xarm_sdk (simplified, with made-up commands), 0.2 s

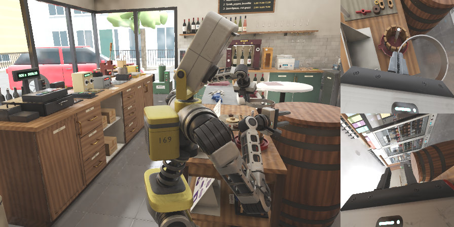R 489 12 327, 98 18 1, 1 2 -100, 35. L 501 359 329, 43 36 -83, 64 -77 0, 3. Base. Camera -210 -842 645, 20 94 -28, 98 -22 -2
right.set_servo_cartesian([488.8, 12.4, 326.8, -89.5, 0.9, -79.7])
right.set_gripper_position(274)
left.set_servo_cartesian([501.3, 358.7, 329.2, -179.9, -34.4, 39.5])
left.set_gripper_position(22)
base.move(0.0, 0.0, 0.0)

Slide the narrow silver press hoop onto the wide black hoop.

right.set_servo_cartesian([488.2, 12.3, 327.0, -89.5, 0.9, -79.6])
left.set_servo_cartesian([500.9, 358.4, 330.1, -180.2, -34.4, 39.6])
left.set_gripper_position(0)
base.move(22.8, 1.5, 5.6)
